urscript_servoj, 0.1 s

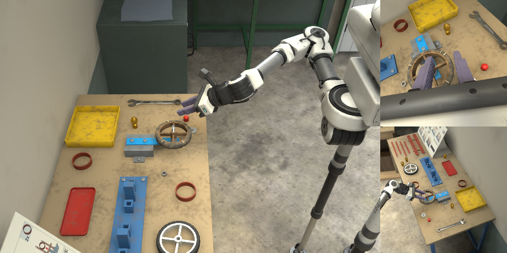R joints 94 99 -83 139 -132 67 76, 703 -178 157, 78 -25 -57, -30 -95 0, 35. Torso joints 603. Base. Camera 698 799 1013, -1 -72 -69, -100 2 0
servoj([1.6332, 1.7258, -1.4545, 2.4290, -2.3080, 1.1702, 1.3256])
rq_move(174)
set_torso([0.603])
set_base([0.000, 0.000, 0.0000])

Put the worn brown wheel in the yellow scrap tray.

servoj([1.5068, 1.6977, -1.5107, 2.4039, -2.3931, 1.2167, 1.3858])
